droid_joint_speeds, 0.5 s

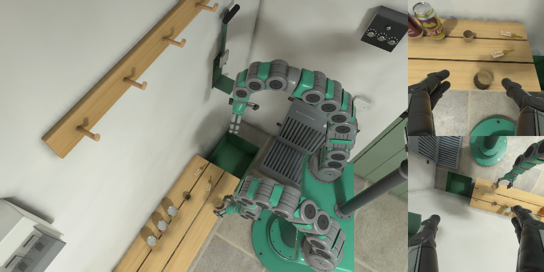R joints 1 6 -1 15 1 34 -91, 559 -214 701, 0 0 -100, 0 100 0, 126, tips 0 -75 146, 12 74 147, -12 74 147. L joints -20 19 5 36 -1 -20 82, 538 38 144, 56 -20 -80, -33 -94 0, 94, tips 0 56 146, 12 -55 147, -12 -55 147. Camera 553 539 1864, 10 -47 -88, -97 -23 2

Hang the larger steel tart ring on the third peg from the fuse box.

[0.00, 0.00, 0.00, 0.00, 0.00, 0.00, 0.00, 0.00, 0.000, 0.000, 0.000, 0.000, 0.000, 0.000, 0.000, 0.000, 0.000, -0.12, 0.15, 0.04, -0.01, -0.08, -0.19, -0.01, 0.25, 0.000, 0.005, -0.003, 0.000, -0.005, -0.002, 0.000, -0.005, -0.002]
